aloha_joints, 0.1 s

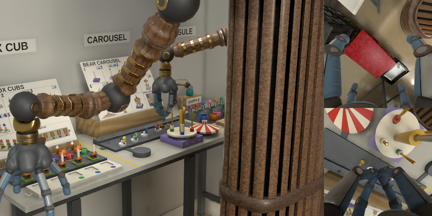R joints 46 74 -108 95 71 -74 -26, 678 -226 921, 1 0 -100, 16 99 1, 9, tips 0 -14 179, 14 1 179, 0 14 178, -14 0 180. L joints -3 42 101 117 -42 -102 -23, 249 653 901, 0 0 -100, 0 -100 0, 195, tips 0 110 179, 110 0 179, 0 -110 179, -110 0 179. Torso joints 485. Base. Camera -886 1140 1487, 73 -63 -25, -65 -76 0
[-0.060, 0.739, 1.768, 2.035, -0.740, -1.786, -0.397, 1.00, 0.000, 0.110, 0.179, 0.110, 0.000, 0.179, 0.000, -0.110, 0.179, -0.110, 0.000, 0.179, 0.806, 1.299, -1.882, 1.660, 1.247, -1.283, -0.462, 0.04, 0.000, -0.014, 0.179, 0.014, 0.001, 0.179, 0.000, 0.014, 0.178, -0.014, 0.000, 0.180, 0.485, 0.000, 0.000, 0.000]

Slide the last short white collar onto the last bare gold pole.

[-0.060, 0.740, 1.768, 2.035, -0.741, -1.786, -0.396, 1.00, 0.000, 0.110, 0.179, 0.110, 0.000, 0.179, 0.000, -0.110, 0.179, -0.110, 0.000, 0.179, 0.897, 1.333, -1.843, 1.773, 1.272, -1.357, -0.195, 0.00, 0.000, -0.004, 0.173, -0.002, -0.001, 0.170, 0.000, 0.001, 0.170, 0.004, 0.000, 0.170, 0.484, 0.000, 0.000, 0.000]
